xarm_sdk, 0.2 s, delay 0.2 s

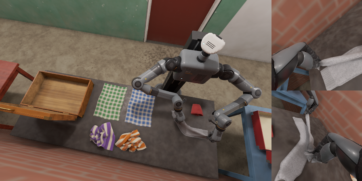R 430 -28 856, 5 3 -100, 84 53 5, 0, tips 15 37 123, 23 45 123, 6 50 125, -13 48 121. L 544 235 857, 4 0 -100, -100 3 -4, 0, tips 15 -40 124, 24 -52 125, 6 -52 125, -13 -47 121. Base. Camera 710 -406 1999, -39 -4 -92, -16 99 3
right.set_servo_cartesian([429.8, -28.4, 856.0, 176.9, -0.1, 122.3])
right.set_gripper_position(0)
right.move_thumb(14.8, 37.5, 122.8)
right.move_index(23.3, 45.4, 123.2)
right.move_middle(5.6, 49.6, 125.5)
right.move_ring(-12.6, 47.6, 120.9)
left.set_servo_cartesian([544.3, 234.8, 857.1, -177.7, 0.1, -91.9])
left.set_gripper_position(0)
left.move_thumb(15.0, -40.0, 124.3)
left.move_index(23.9, -51.5, 125.2)
left.move_middle(5.6, -52.0, 125.0)
left.move_ring(-12.6, -47.4, 121.1)
base.move(0.0, 0.0, 0.0)

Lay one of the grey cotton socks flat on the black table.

right.set_servo_cartesian([410.5, -19.3, 834.8, 176.8, -0.1, 121.9])
right.move_thumb(23.4, 76.2, 100.4)
right.move_index(21.6, 23.6, 110.3)
right.move_middle(5.6, 34.9, 117.0)
right.move_ring(-13.0, 47.5, 120.9)
left.set_servo_cartesian([525.2, 244.1, 835.0, -177.9, 0.1, -91.8])
left.move_thumb(23.9, -83.9, 98.8)
left.move_index(21.9, -24.3, 110.5)
left.move_middle(5.6, -37.9, 117.1)
left.move_ring(-13.0, -47.3, 121.1)
base.move(0.2, 0.0, 0.0)
